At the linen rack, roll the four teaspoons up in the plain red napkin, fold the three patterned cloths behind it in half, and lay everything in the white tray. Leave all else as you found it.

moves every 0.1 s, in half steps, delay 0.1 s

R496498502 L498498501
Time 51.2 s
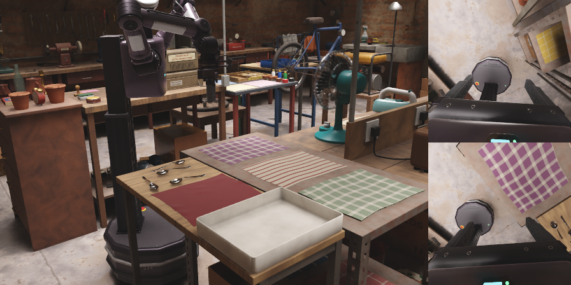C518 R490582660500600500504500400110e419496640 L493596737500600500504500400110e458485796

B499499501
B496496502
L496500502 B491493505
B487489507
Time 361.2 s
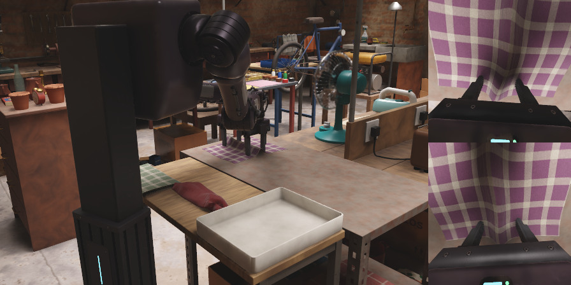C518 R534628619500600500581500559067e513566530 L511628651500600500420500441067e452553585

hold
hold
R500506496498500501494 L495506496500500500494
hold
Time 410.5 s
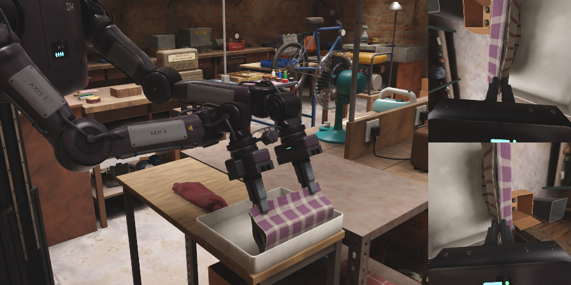C518 R521602448526590465553456427008e431555432 L553602471526590464447544572008e459543528

hold
R496496500 L494496501
R493496499 L492494502
L494496501
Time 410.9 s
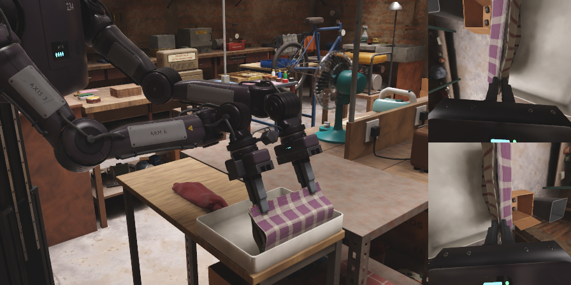C518 R521602448526590465553456428008e431555432 L552602471526590465447544572008e459543528

hold
hold
hold
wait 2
R493486504 L493486504
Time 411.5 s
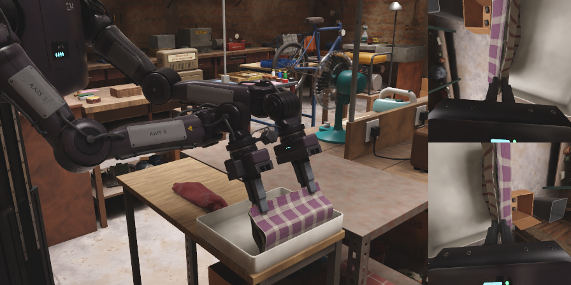C518 R521602448526590465553456428008e431555431 L552602471526590465447544572008e458543528

R491474509 L490474510
R490472510 L487474514
R488478511 L487480514
R487484514e512490505 L487484514
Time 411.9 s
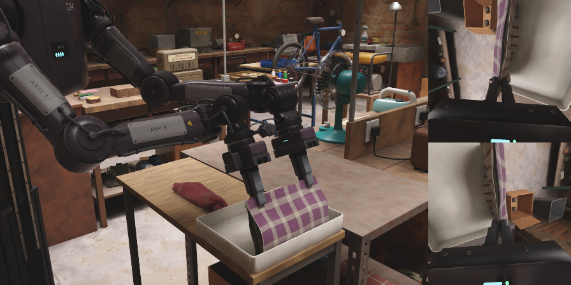C518 R519598450526590465553456427008e433553429 L551597473526590465447544572008e457545529

R485490515 L485490515
R486496517 L486496517e489512501
R485500518499502498500 L483502519e488514502
R483504519 L483504519497502499500
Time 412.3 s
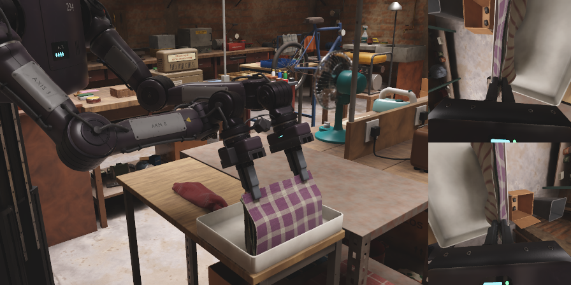C518 R517596453526590465553456427008e435552428 L548596476526590465446544572008e454549530

R483506519496500497500 L482508521496500497500
R482510521496500497500 L482510521496500497500
R482512521496500497500 L482512521498502496500
R481516520 L483516519498502496500
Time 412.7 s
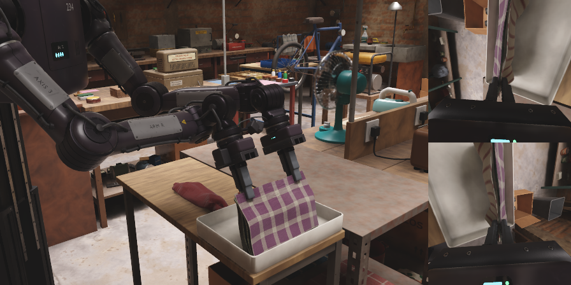C518 R514599458527589463552454428008e435552428 L545598481527589462447547571008e449553532

R481520520496500497500 L483522519496500497500
R481524520495502496500 L484526520496500497500
R483526519 L485526518496500497500
R490516510498500496500 L488516511
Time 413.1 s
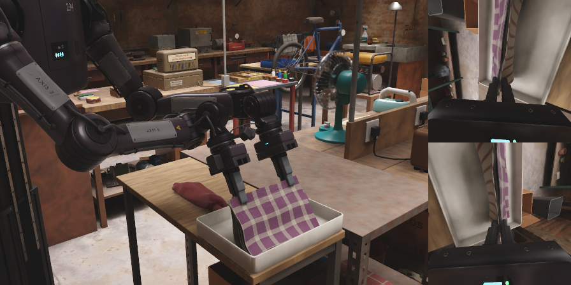C518 R510604462529587460551451430008e434553431 L541604485529587460448549570008e445557535

hold
hold
hold
L497498499499502498500
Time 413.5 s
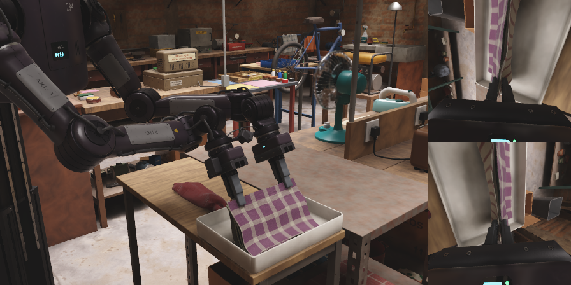C518 R510606463530587460551450430008e433554432 L541605486529587460448550570008e443558536

hold
hold
hold
R503484489504500503500 L504484491505500502500
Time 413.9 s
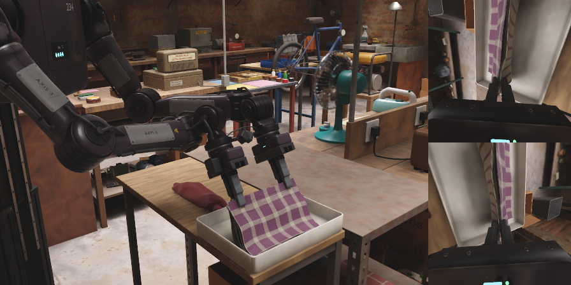C518 R510606463530587460551450430008e433554432 L541605486529587459449550570008e443558537

R510470481508500507500 L511470483510498506500
R514466476510498506500 L513466477510498506500
R513468474507498505500 L511468478507498505500
R512466475505498504500 L511466478505498504500
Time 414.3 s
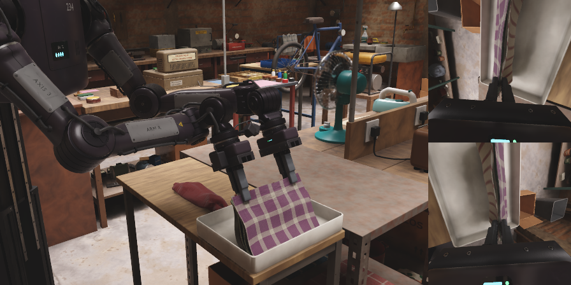C518 R513600459526590465554456428008e433553430 L543600483526590465446544572008e448555534

R513464477504498503500 L512464480504498503500
R514464476 L512464480
R516464475502498499500 L513464479503498501500
R516462475500498500500 L513462479500498500500
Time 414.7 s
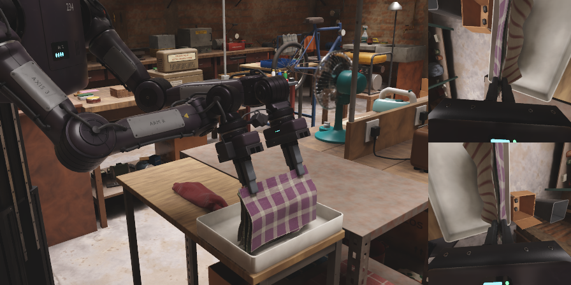C518 R516593454525591467556459428008e435551426 L547593478525591467444541572008e453550530

R515458473496498497500 L513458477498498496500
R515456473494496494500 L513456477494496494500
R515458473493496495500 L513456477492496493500
R517466472492498493500 L513466477492498493500
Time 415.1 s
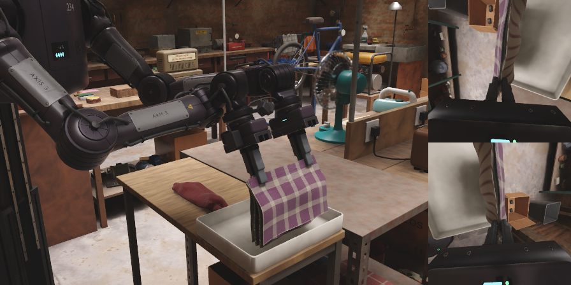C518 R521584448529589466557455431008e437548421 L551584473529589465443545569008e456546527

R517476472492498493500 L514476476492498493500
R518486474492498493500 L516488475492500493500
R516494475492500493500 L516494475492500493500
R516498475492500493500 L514498476492500493500
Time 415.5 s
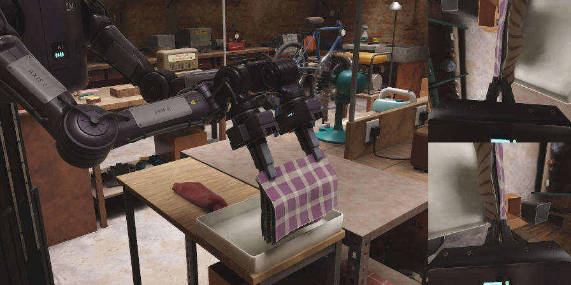C518 R525580442533586461555449434008e439546418 L555580467533586461445551566008e457543526

R515498473492500493500 L516496475493500492500
R513498474492500493500 L516496475493500492500
R516498475491502491500 L515498473492502493500
R516500475492502493500 L517498472492502493500
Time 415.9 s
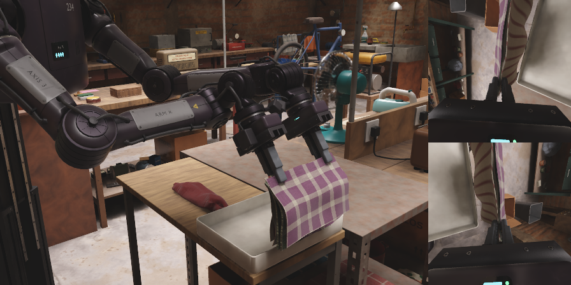C518 R529580436537582456553443437008e438546418 L559580461537582456447557563008e460541525

R513500479493502495500 L516500475492502493500
R507498487495502496500 L507498487
R500496496 L499498498
hold
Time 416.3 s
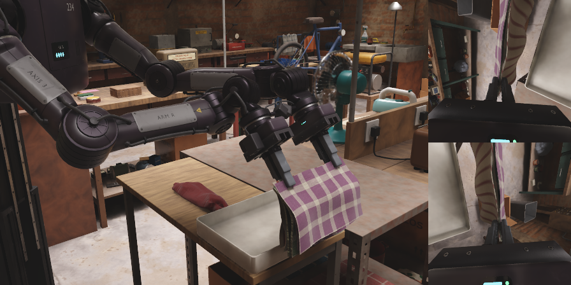C518 R532581432539579452550439439008e438546418 L562581457539579453450561561008e462537524

hold
hold
hold
hold
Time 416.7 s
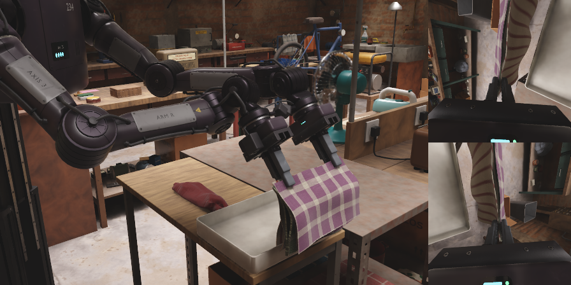C518 R532580432539579452550439439008e438546418 L562581457539579453450561561008e462537524

hold
hold
hold
hold
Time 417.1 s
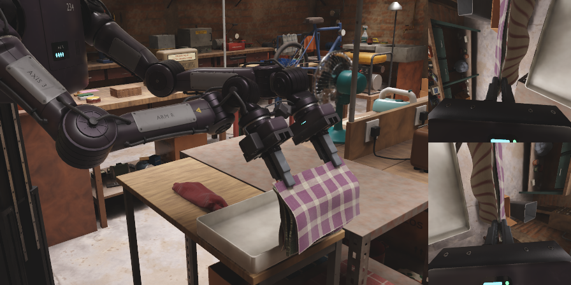C518 R532581432539579452550439439008e438546418 L562580457539579453450561561008e462537524

hold
hold
hold
hold
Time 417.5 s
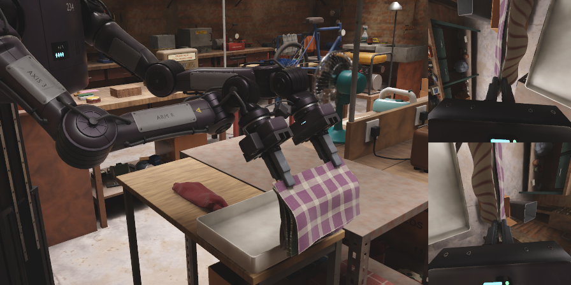C518 R532580432539579452550439439008e438546418 L562581457539579453450561561008e462537524

hold
hold
hold
hold
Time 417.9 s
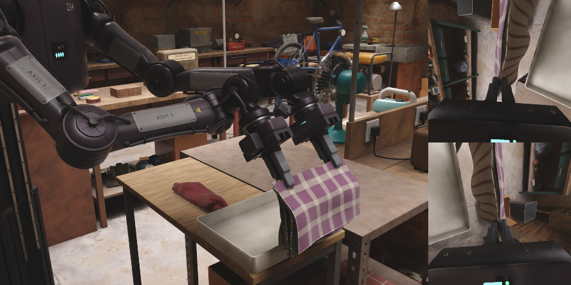C518 R532580432539579452550439439008e438546418 L562581457539579453450561561008e462537524

hold
hold
hold
hold
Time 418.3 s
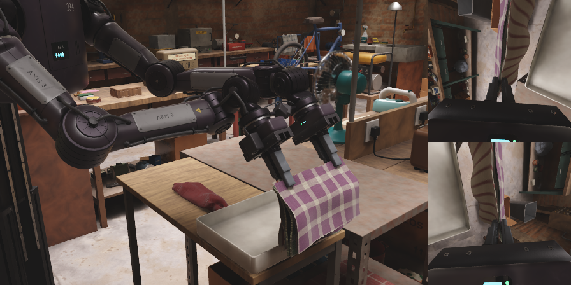C518 R532580432539579452550439439008e438546418 L562581457539579453450561561008e462537524

hold
hold
hold
hold
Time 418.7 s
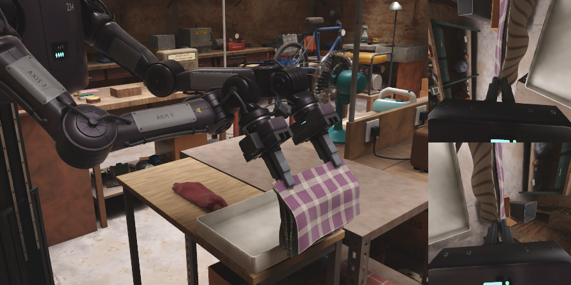C518 R532580432539579452550439439008e438546418 L562581457539579453450561561008e462537524

hold
hold
R495508503 L496508502499502498500
R493520504500504500500 L496520502
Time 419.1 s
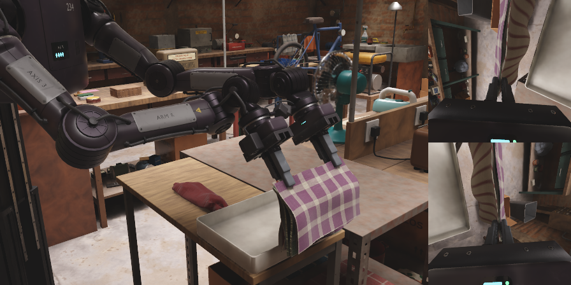C518 R532581432539579452550439439008e438546418 L562581457539579452450561561008e462537524

R494524506 L495524503500504500500
R495522507500504500500 L496522505
R492522507 L494520506500502500500
R490522508500502500500 L492522507503502501500
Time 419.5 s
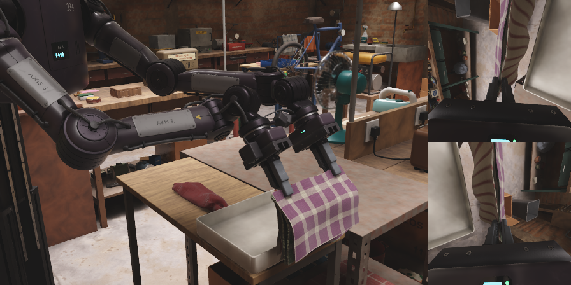C518 R531587433537580452549439437008e437548421 L562586457537579452451561563008e462536524

R490520510503502501500 L489522509503502501500
R487520514503502501500 L487520514503502501500
R483520519503502501500 L483522519504502503500e496506502
R480520525504502503500 L481520524504502503500e493510504
